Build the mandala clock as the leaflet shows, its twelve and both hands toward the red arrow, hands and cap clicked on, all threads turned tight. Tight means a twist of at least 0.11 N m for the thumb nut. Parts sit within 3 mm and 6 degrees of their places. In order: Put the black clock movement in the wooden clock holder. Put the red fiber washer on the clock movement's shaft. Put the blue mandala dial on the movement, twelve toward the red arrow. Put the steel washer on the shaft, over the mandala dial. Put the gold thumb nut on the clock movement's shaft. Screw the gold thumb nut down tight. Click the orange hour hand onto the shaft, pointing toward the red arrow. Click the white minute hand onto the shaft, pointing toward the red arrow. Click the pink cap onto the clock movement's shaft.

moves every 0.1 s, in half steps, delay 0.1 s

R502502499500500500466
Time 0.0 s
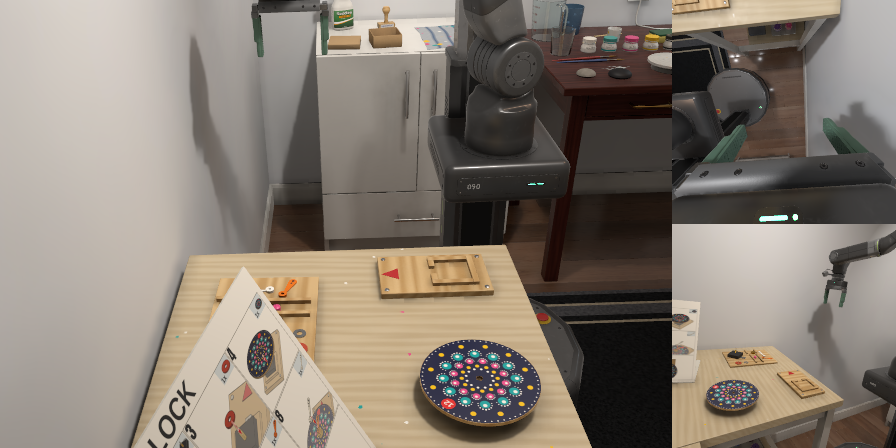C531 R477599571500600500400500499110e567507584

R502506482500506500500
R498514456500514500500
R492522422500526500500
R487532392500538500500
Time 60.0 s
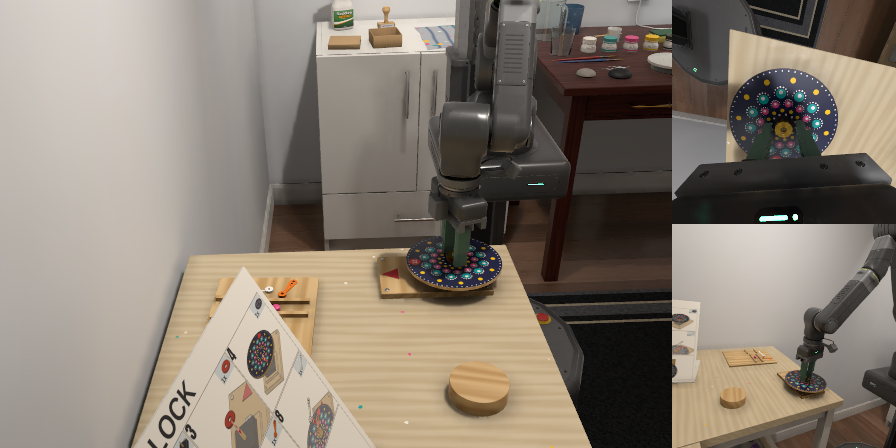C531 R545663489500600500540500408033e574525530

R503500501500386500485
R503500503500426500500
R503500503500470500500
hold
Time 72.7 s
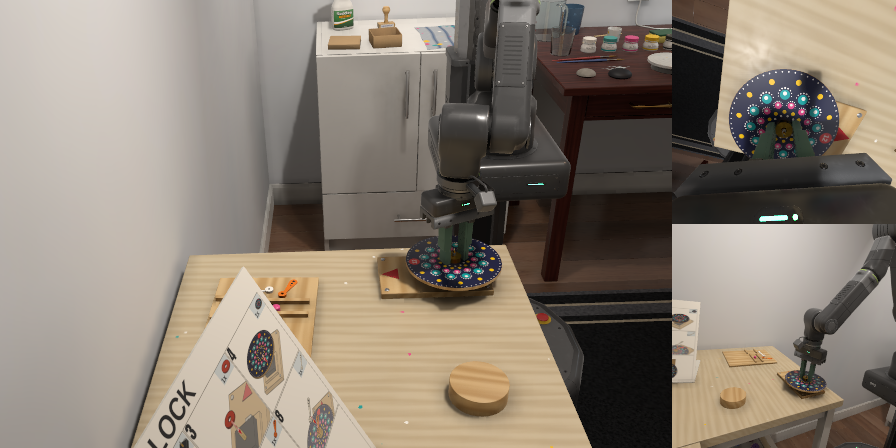C531 R545663489500600500404500471023e573525529

R503502501500620500500
R503502501500620500500
R503502501500620500500
R503502501500620500500
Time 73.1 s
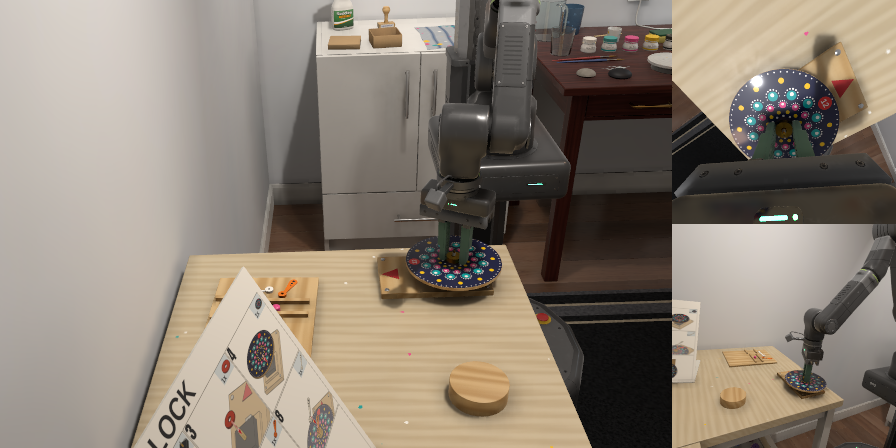C531 R545664489500600500417500555023e573525529

R503502501500620500500
R503502501500620500500
R503502501500620500500
R503500501500620500500
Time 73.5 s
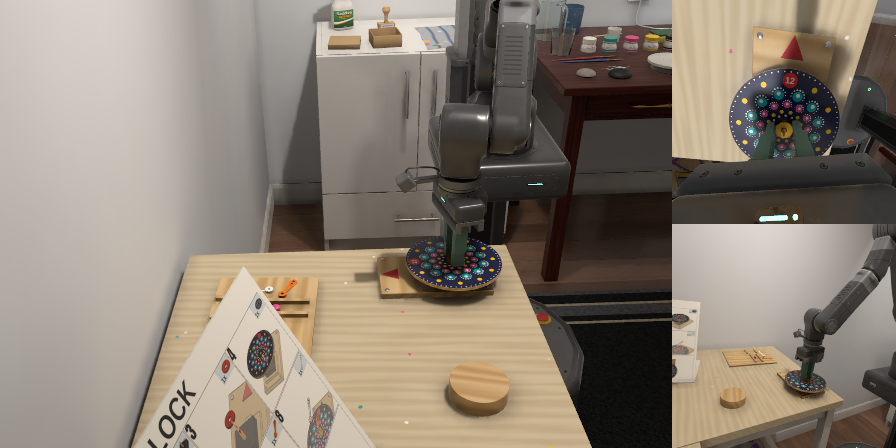C531 R545664489500600500489500599023e574525529

R503500501500622500500
R504502500500622500500
R503502501500622500500
R503500501500622500500
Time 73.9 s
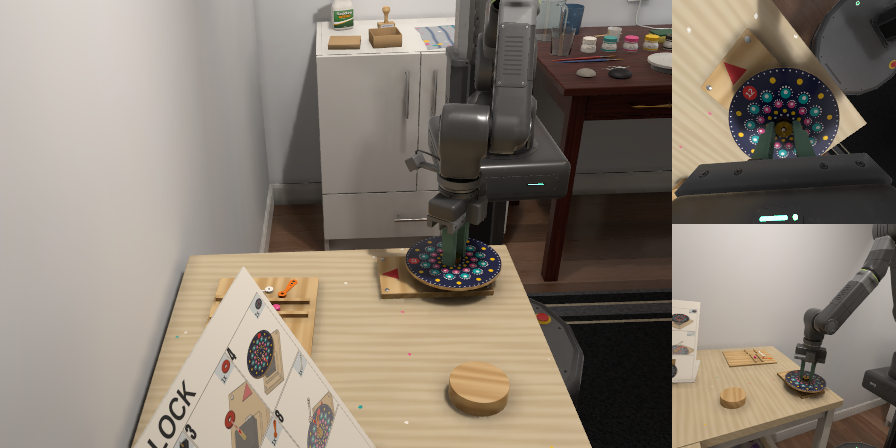C531 R545664489500600500577500564024e573525529

R503500503500614500500
R503500503500580500500
R503502503500538500500
R503502503500514500500
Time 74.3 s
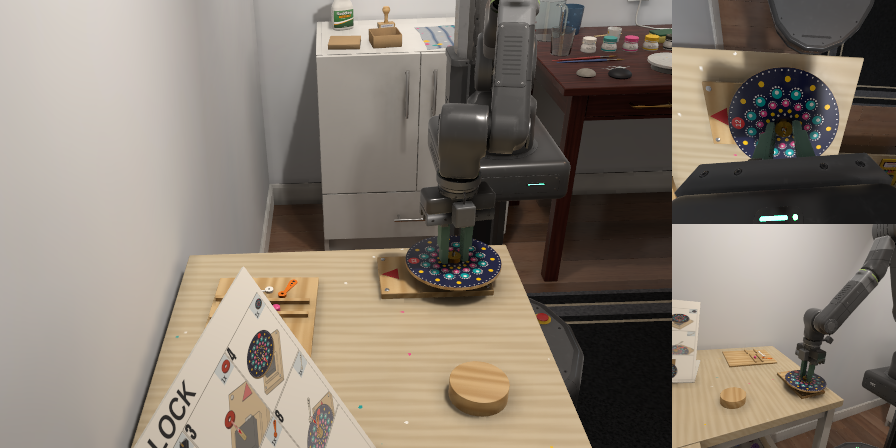C531 R545663489500600500599500511023e573525529

hold
hold
R503502503500502500510
hold
hold
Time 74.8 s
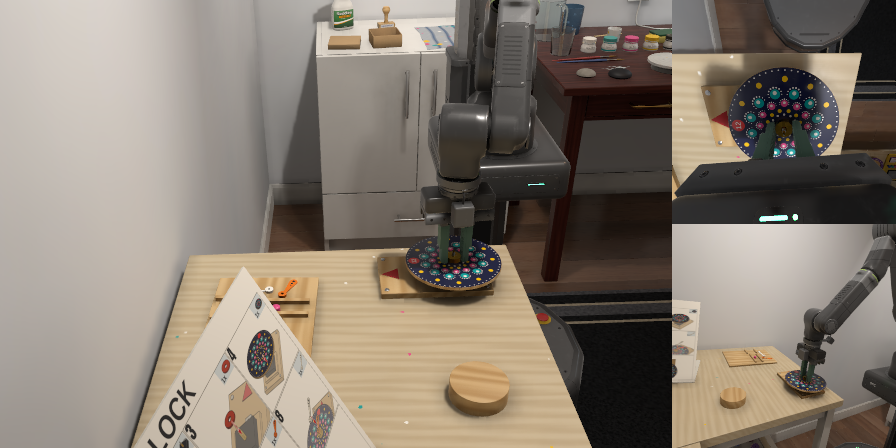C531 R545664489500600500600500510029e573525529

hold
R503500501
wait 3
R503478501
R500454500
